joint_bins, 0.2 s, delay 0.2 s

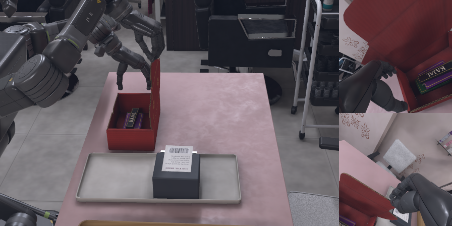R joints 129 22 -79 85 78 -95 61, 552 -55 298, 7 0 -100, 100 0 7, 0, tips 14 42 123, 22 51 126, 4 51 125, -12 51 122, -27 53 109. L joints 100 37 -71 123 62 -103 81, 471 107 104, 1 0 -100, -100 -6 -1, 78, tips 15 -1 125, 21 -93 125, 4 -93 125, -12 -94 122, -28 -95 107. Torso joints 184. Base. Camera 709 -1306 908, -7 84 -54, 100 7 -3

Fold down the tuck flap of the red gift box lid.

127 129 128 131 127 129 130 1 128 128 128 128 128 128 128 128 128 128 128 128 128 128 128 125 129 126 129 125 130 129 208 128 128 128 128 128 128 128 128 128 128 128 128 128 128 128 128 128 128 128
